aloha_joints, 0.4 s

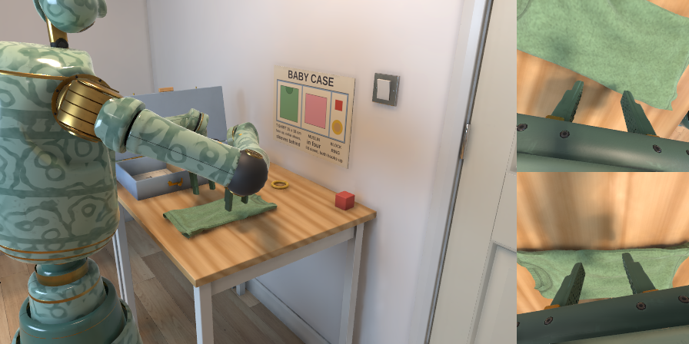R joints 69 36 -77 102 -138 96 112, 467 -122 72, 0 19 -98, -98 -19 -4, 55. L joints 57 20 -64 99 95 -114 24, 447 38 67, 0 -18 -98, -98 -17 4, 55. Torso joints 299. Base. Camera -121 -1056 592, 54 76 -36, 81 -58 0
[1.001, 0.358, -1.125, 1.737, 1.650, -1.984, 0.416, 0.50, 1.202, 0.636, -1.338, 1.777, -2.413, 1.677, 1.954, 0.50, 0.299, 0.000, 0.000, 0.000]

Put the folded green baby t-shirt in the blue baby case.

[0.975, 0.298, -1.126, 1.649, 1.575, -1.936, 0.203, 0.53, 1.133, 0.583, -1.323, 1.770, -2.482, 1.662, 2.146, 0.53, 0.299, 0.000, 0.000, 0.000]
